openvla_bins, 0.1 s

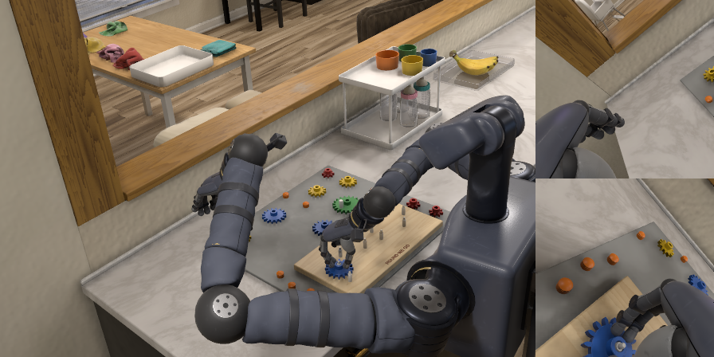R 176 209 1654, 11 84 54, -90 -15 41, 19, tips 15 27 125, 24 61 125, 6 62 126, -10 43 56, -22 42 51. L -83 79 1406, 9 85 52, 72 31 -63, 96, tips 15 12 123, 21 -106 124, 4 -106 125, -13 -107 122, -28 -104 102. Base. Camera 1109, -10 -85 -52

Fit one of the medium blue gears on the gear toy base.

128 128 128 128 128 128 90 128 128 128 128 129 128 128 129 128 128 126 129 128 129 130 128 128 128 128 128 128 255 128 128 128 128 128 128 128 128 128 128 128 128 128 128 128 128 128 128
